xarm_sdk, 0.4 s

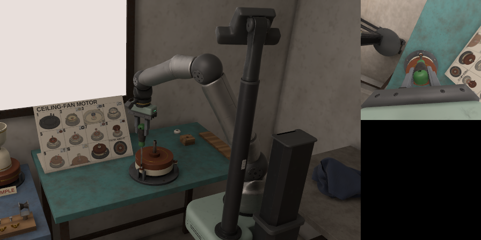R 466 236 1046, 0 0 -100, 82 57 0, 32. Camera -845 797 1748, 79 -45 -41, -47 -88 6
arm.set_servo_cartesian([465.6, 236.1, 1046.2, -180.0, 0.2, 124.5])
arm.set_gripper_position(248)

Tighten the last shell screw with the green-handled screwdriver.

arm.set_servo_cartesian([466.1, 234.1, 1044.6, -180.0, -0.1, 171.6])
arm.set_gripper_position(0)
